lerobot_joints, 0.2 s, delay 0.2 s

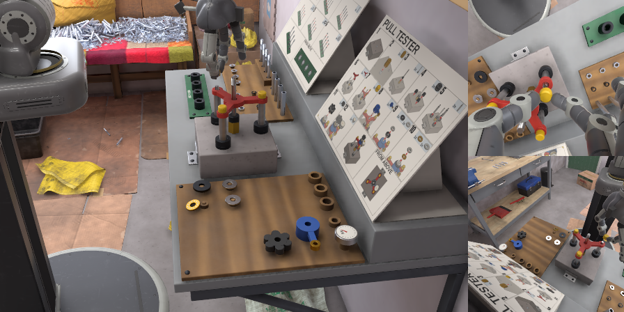R joints 4 11 5 124 -15 52 -67, 482 11 216, -1 0 -100, 57 82 0, 15, tips 0 -21 176, 30 100 174, 0 17 178, -30 99 174. Torso joints 777. Camera 220 -1124 716, 22 81 -55, 97 -26 0
{"j1.pos": 4.3, "j2.pos": 11.5, "j3.pos": 5.2, "j4.pos": 123.9, "j5.pos": -14.9, "j6.pos": 52.4, "j7.pos": -67.4, "grip.pos": 10, "thumb_x.pos": 0.0, "thumb_y.pos": -20.6, "thumb_z.pos": 176.0, "index_x.pos": 30.3, "index_y.pos": 99.7, "index_z.pos": 174.1, "middle_x.pos": 0.0, "middle_y.pos": 17.3, "middle_z.pos": 178.1, "ring_x.pos": -30.3, "ring_y.pos": 99.4, "ring_z.pos": 174.3, "t1.pos": 777.2}

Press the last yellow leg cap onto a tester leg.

{"j1.pos": 3.7, "j2.pos": 14.6, "j3.pos": 5.0, "j4.pos": 124.4, "j5.pos": -15.5, "j6.pos": 48.9, "j7.pos": -64.8, "grip.pos": 0, "thumb_x.pos": 0.0, "thumb_y.pos": -17.3, "thumb_z.pos": 174.7, "index_x.pos": 30.3, "index_y.pos": 109.8, "index_z.pos": 168.7, "middle_x.pos": 0.0, "middle_y.pos": 12.0, "middle_z.pos": 176.1, "ring_x.pos": -30.3, "ring_y.pos": 109.5, "ring_z.pos": 168.1, "t1.pos": 777.2}
